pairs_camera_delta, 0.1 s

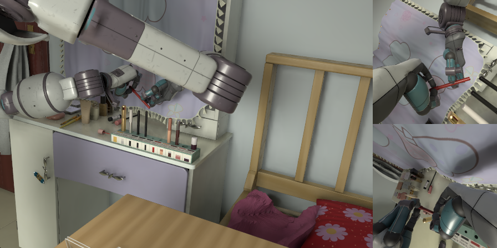R -170 -87 1426, -89 43 -14, 0 31 95, 0, tips 25 45 133, 27 68 135, 9 56 79. L -210 -134 1448, 8 34 94, -58 78 -23, 0, tips 25 -45 133, 27 -71 136, 9 -56 78. Base. Camera 551, 8 -94 -33

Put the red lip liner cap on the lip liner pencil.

R: position x=+0 y=+0 z=+0 thumb thumb_x=+1 thumb_y=+8 thumb_z=-4 index index_x=+1 index_y=-8 index_z=-5 middle middle_x=+0 middle_y=+0 middle_z=+0 | L: position x=+2 y=+3 z=-1 grip=+1 thumb thumb_x=+0 thumb_y=-6 thumb_z=-3 index index_x=+1 index_y=+8 index_z=-4 middle middle_x=+0 middle_y=+0 middle_z=+0 | base forward=+0 left=+0 turn_left=+0.0
